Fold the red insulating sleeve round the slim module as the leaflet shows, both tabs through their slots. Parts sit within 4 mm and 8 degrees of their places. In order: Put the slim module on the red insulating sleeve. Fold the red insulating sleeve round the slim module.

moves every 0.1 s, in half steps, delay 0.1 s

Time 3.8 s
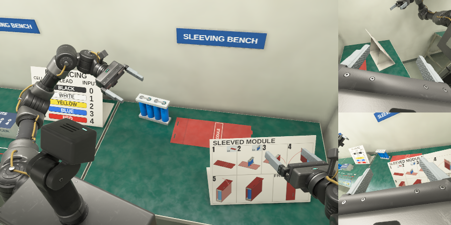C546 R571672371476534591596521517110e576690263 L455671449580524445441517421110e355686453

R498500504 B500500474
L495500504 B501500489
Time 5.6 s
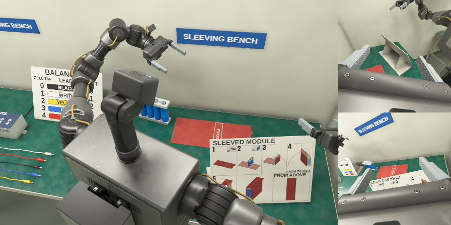C546 R602672403483534593597521510110e601689296 L493670489576524439435517426110e391686500

R499502513 L498504511 B501500563
B501500566
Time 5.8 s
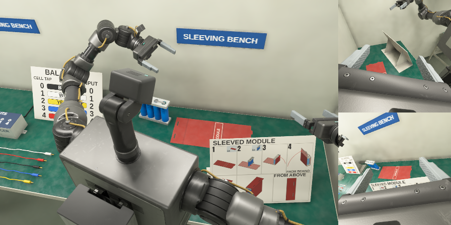C546 R598672416475534591596521519110e605689308 L480670492581524447442517420110e380686495

R496498497 B501500563
B500500555
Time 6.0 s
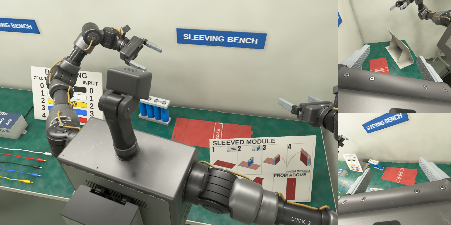C546 R591672432466534588594521528110e609689324 L467671496586524455451517415110e367686487

B500500542
R504500499 B501500524
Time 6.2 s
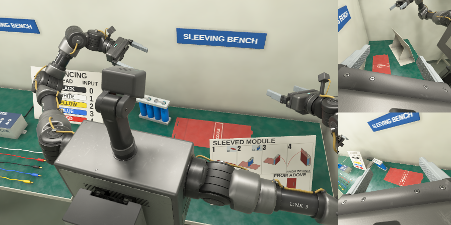C546 R583671444458534584591521537110e612689338 L454670496590524463458517411110e355686479

hold
R505500496 L506500500
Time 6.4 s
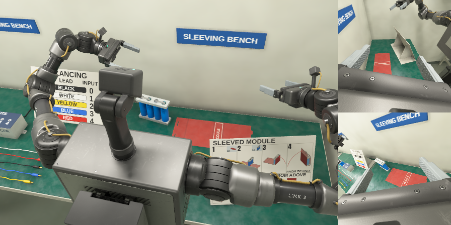C546 R580671448455534583589520540110e612689345 L449670496591524466462517409110e350686475

hold
hold
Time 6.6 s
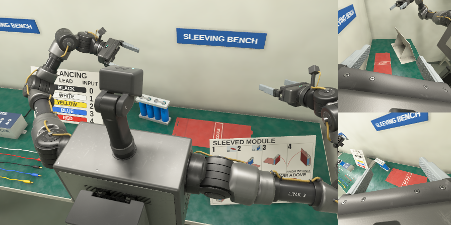C546 R580672450455534582589521540110e612689345 L449671496591524467462517409110e350686475

hold
hold
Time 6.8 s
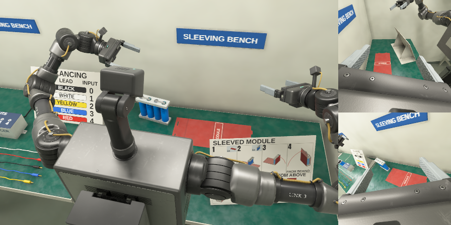C546 R581672449455534583589521540110e612689345 L449670496591524467462517409110e351686475

hold
hold
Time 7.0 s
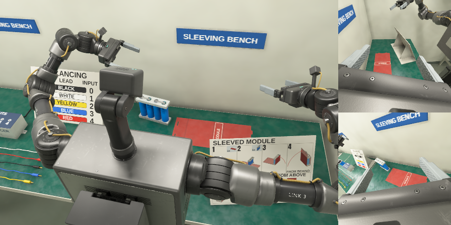C546 R580671449455534583589521540110e612689345 L449670496591524467462517409110e351686475

hold
R500500500
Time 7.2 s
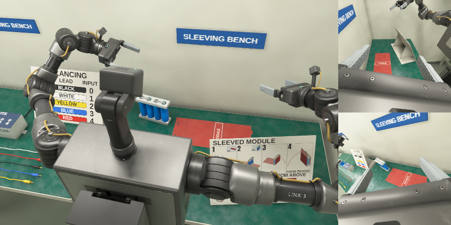C546 R580672449455534583589521540110e612689345 L449671496591524467462517409110e351686475

E500501
E495514
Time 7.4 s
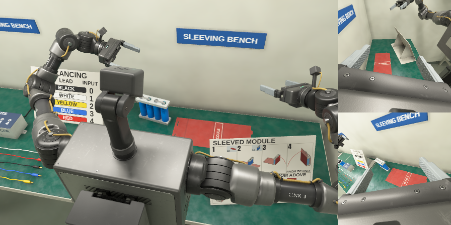C546 R580672449455534583589521540110e612689345 L449670496591524467462517409110e351686475

E485541
R499500498 E475569
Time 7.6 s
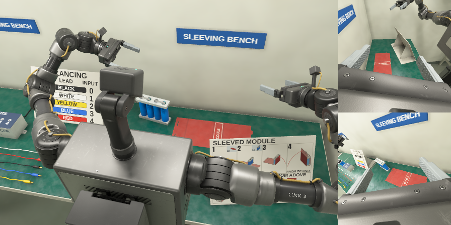C546 R580672449455534583589521540110e612689345 L449670496591524467462517409110e351686475

E469583
E473574
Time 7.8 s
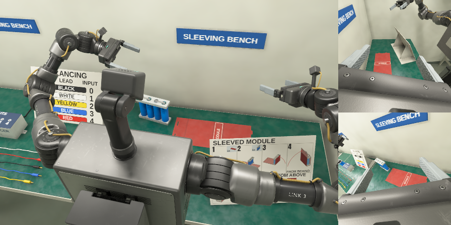C546 R580672449455534583589521540110e612689345 L449671496591524467462517409110e351686475

E482547
hold
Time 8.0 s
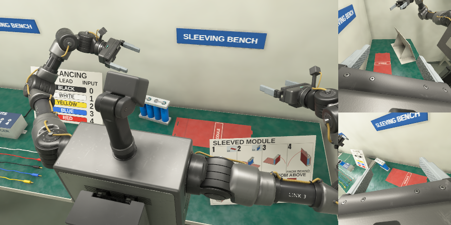C546 R580672449455534583589521540110e612690345 L449670496591524467462517409110e351686475

hold
hold
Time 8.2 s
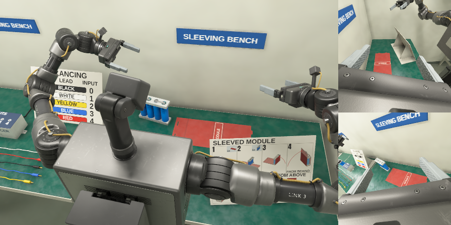C546 R580672449455534583589521540110e612690345 L449671496591524467462517409110e351686475

hold
hold
hold
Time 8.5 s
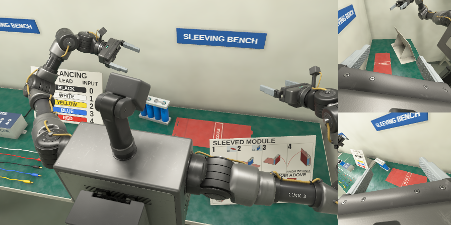C546 R580672449455534583589521540110e612690345 L449671496591524467462517409110e351686475

R496490509504496512500
R489480519506490521497
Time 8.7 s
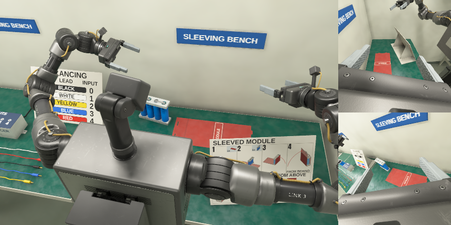C546 R580671449454533583589521541110e612690345 L449670496591524467462517409110e351686475

R485476528508486530500
R482472531508486534500
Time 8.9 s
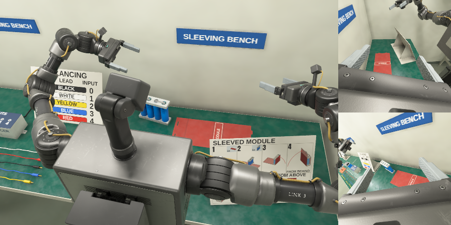C546 R579670451450529582586526544108e612690346 L449670496591524467462517409110e351686475

R482472531509486536500
R482472531511486535497
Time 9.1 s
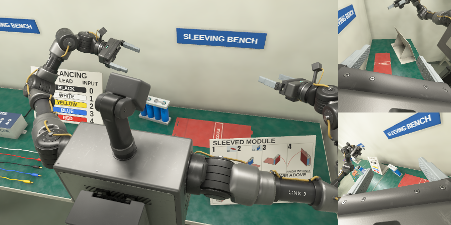C546 R577666455441518579578538550107e613690347 L449671496591524467462517409110e351686475

R479476530510482533500
R478478531511478530500
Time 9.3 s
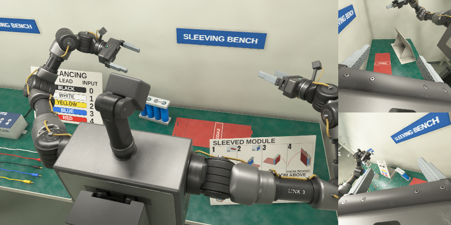C546 R575663458435508576570545555104e613693350 L449670496591524467462517409110e351686475

R478480531512476528500
R475482530511474526497
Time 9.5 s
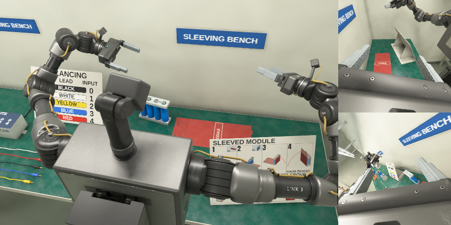C546 R573662460430500572562549561104e612696355 L449670496591524467462517409110e351686475

R472486529511474526500
R470488529511474526500
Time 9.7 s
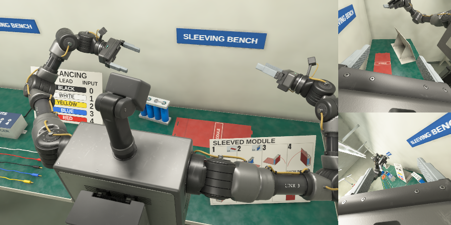C546 R570659464423488563549553570101e611701363 L449671496591524467462517409110e351686475

R466492530510470520500
R461498530511466513495
